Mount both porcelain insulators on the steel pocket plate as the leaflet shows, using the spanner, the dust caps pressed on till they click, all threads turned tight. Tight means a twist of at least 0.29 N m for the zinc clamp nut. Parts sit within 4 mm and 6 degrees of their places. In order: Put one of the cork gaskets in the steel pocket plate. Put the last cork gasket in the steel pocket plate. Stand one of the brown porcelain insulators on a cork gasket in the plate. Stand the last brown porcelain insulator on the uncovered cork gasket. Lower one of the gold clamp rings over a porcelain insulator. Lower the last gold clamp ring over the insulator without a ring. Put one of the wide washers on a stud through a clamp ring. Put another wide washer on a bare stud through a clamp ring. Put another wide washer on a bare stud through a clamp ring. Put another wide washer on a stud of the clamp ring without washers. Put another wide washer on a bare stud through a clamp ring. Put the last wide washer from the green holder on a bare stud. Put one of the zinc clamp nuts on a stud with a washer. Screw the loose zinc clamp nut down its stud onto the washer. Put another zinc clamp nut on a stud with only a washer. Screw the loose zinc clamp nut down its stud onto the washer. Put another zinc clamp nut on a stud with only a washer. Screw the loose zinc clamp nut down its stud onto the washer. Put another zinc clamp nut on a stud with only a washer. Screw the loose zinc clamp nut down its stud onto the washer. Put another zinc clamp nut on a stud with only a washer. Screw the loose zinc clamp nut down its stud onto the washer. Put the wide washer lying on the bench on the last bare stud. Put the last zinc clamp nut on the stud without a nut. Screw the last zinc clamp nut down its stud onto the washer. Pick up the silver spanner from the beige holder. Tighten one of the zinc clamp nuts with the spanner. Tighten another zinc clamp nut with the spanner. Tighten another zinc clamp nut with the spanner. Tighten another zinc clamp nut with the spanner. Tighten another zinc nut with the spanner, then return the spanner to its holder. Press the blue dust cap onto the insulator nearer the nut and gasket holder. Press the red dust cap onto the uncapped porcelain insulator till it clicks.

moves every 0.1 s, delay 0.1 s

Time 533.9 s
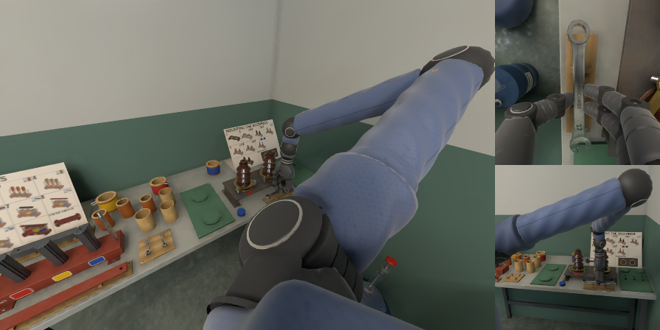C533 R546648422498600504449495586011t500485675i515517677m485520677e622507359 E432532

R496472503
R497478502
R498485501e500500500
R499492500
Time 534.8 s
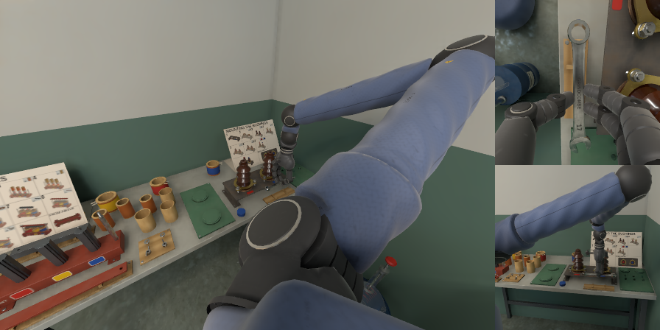C533 R545639424498600504448496585011t500485675i515517677m485520677e622504356 E432532

R496498489500472499500
R494499486499462499500
R493499485499458499500e495495503
R493498485500457500500
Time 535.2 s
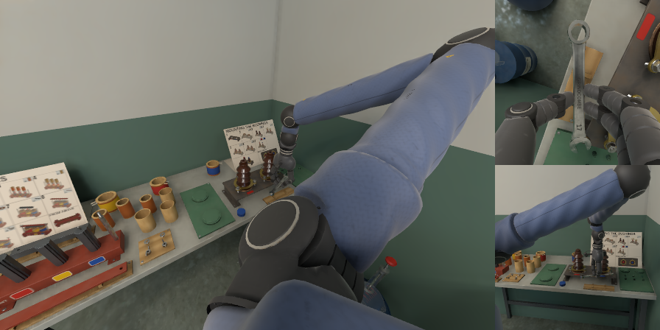C533 R543639418498600501410497544011t500485675i515517677m485520677e620500356 E432532

R493498484500456500500
R493498485500457499500
R493499486500457499500e493494505
R492499487500457499500e494496505
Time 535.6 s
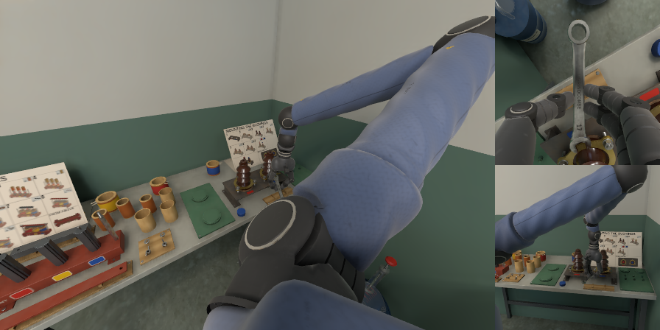C533 R540638412498600500401498486011t500485675i515517677m485520677e618496356 E432532

R492499488500457500500e493495505
R491498489501457500500e491495506
R490498491501457500500e492495507
R487499493500459500500e491499511
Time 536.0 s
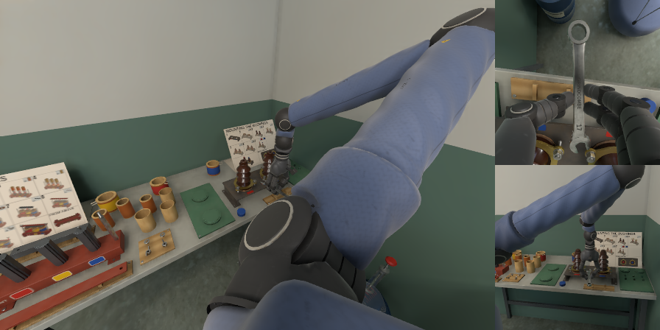C533 R536639407499600499438499422011t500485675i515517677m485520677e614493358 E432532

R472501499497473502500e486509523
R457503504494487504500e481519535
R460503508494495503500e482520534
R472502509496499502500
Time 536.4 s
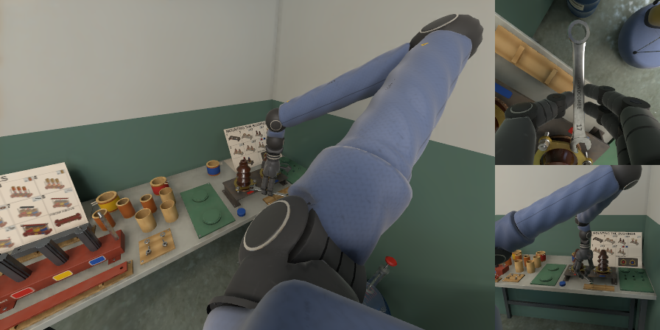C533 R521640408497600492461492408011t500485675i515517677m485520677e608498369 E432532

R486500504
hold
hold
hold
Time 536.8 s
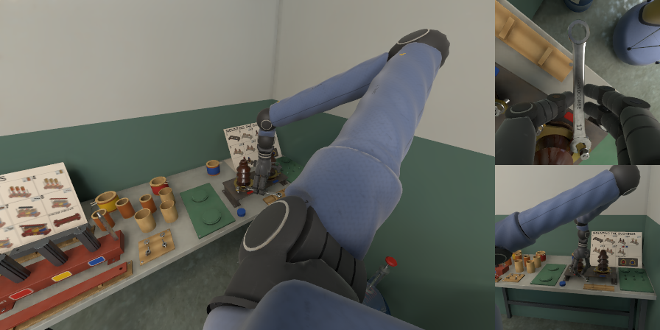C533 R518640409496599491461490408011t500485675i515517677m485520677e606500372 E432532

R500498500
hold
R500498500i500477490
hold
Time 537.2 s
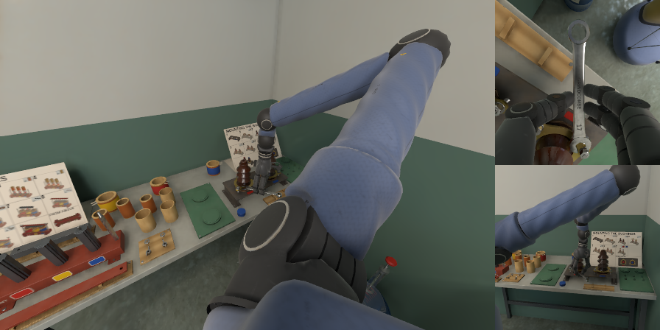C533 R518640410496599491461490408011t500485675i515517677m485520677e606500372 E432532

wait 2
R498499500500499500500
R496499502500497500500
R495499502500497500500
R495498501500498500500
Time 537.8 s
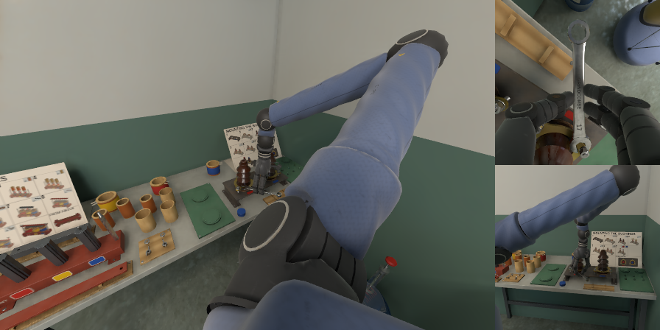C533 R517641411496599490464490407011t500485675i515517677m485520677e605500374 E432532

R496498500
R496498499500499500500
R496498499
R496498499
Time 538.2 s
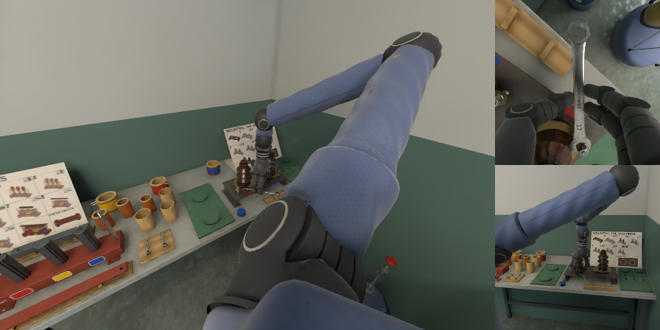C533 R515640411496599490466489407011t500485675i515517677m485520677e604501375 E432532

R496498499
R495498499
R494499499
R494499498
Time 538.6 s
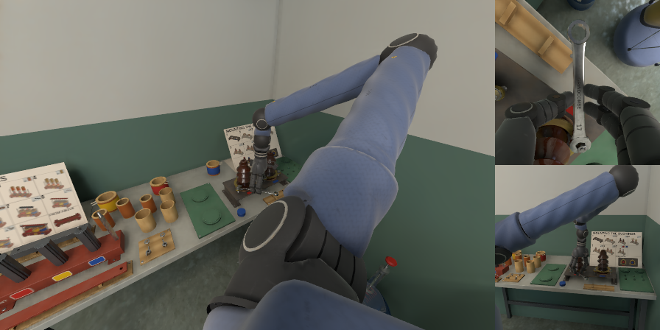C533 R513641411496599490466489407011t500485675i515517677m485520677e603502376 E432532

hold
hold
hold
R500498499
hold
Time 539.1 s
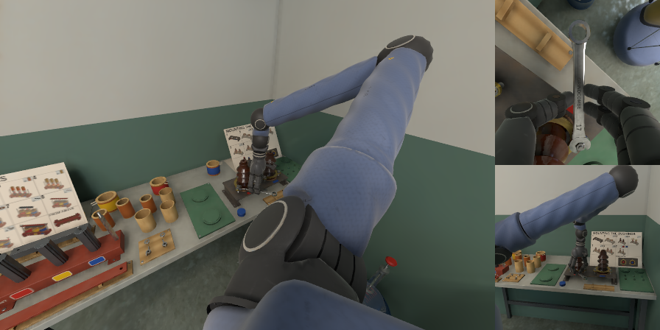C533 R512641411496599490466489407011t500485675i515517677m485520677e602502377 E432532

R500498498
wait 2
R498498492500508500500
R496498486500515500500
R495498485500517500500
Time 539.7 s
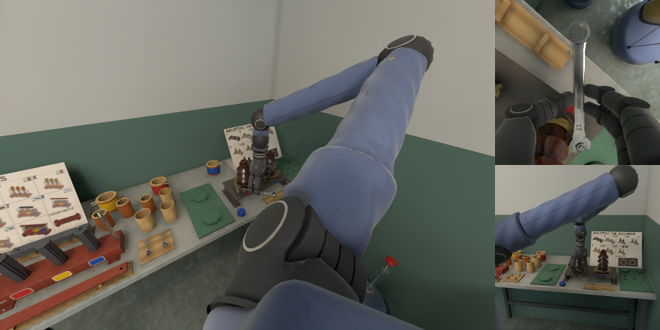C533 R511641408495599491455490411011t500485675i515517677m485520677e604502376 E432532

R494498485500518500500
R493499485500518500500
R493499486499517500500
R492498487499517501500
